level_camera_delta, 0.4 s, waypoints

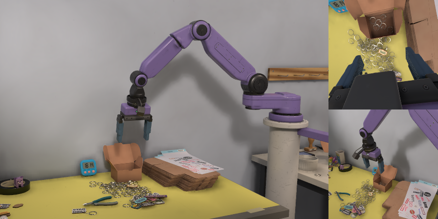R -105 321 1460, -9 98 19, 91 1 42, 92. Camera 497, 0 15 99, 100 -2 0

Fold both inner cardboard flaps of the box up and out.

R501498497500500500500
